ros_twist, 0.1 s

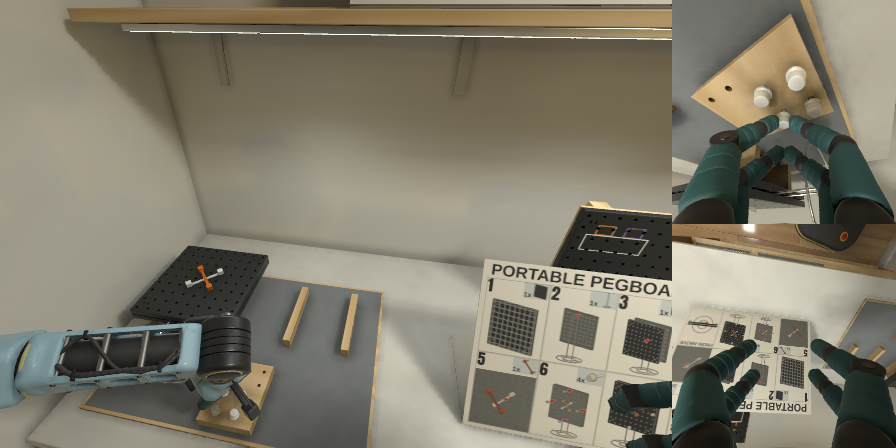R 382 -213 1155, 32 11 -94, -32 95 0, 55, tips 19 -36 131, 19 35 131, -19 36 131, -19 -36 131. L 357 349 918, 17 41 -90, -93 38 0, 8, tips 19 12 131, 19 -12 131, -19 -6 129, -19 7 129. Base. Head 21 34. Camera 135 32 1486, 77 30 -57, 36 -93 0

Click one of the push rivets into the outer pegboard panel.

right_twist: {linear: {x: 0.000, y: 0.000, z: 0.000}, angular: {x: 0.00, y: 0.00, z: 0.00}}
right_gripper: {position: 0.056}
right_thumb: {thumb_x: 0.000, thumb_y: 0.000, thumb_z: 0.000}
right_index: {index_x: 0.000, index_y: 0.000, index_z: 0.000}
right_middle: {middle_x: 0.000, middle_y: 0.000, middle_z: 0.000}
right_ring: {ring_x: 0.000, ring_y: 0.000, ring_z: 0.000}
left_twist: {linear: {x: 0.000, y: -0.003, z: 0.025}, angular: {x: 0.00, y: 0.00, z: 0.00}}
left_gripper: {position: 0.000}
left_thumb: {thumb_x: 0.000, thumb_y: 0.000, thumb_z: 0.000}
left_index: {index_x: 0.000, index_y: 0.000, index_z: 0.000}
left_middle: {middle_x: 0.000, middle_y: 0.000, middle_z: 0.000}
left_ring: {ring_x: 0.000, ring_y: 0.000, ring_z: 0.000}
cmd_vel: {linear: {x: 0.000, y: 0.000}, angular: {z: 0.00}}
head: {pan: 0.00, tilt: 0.00}
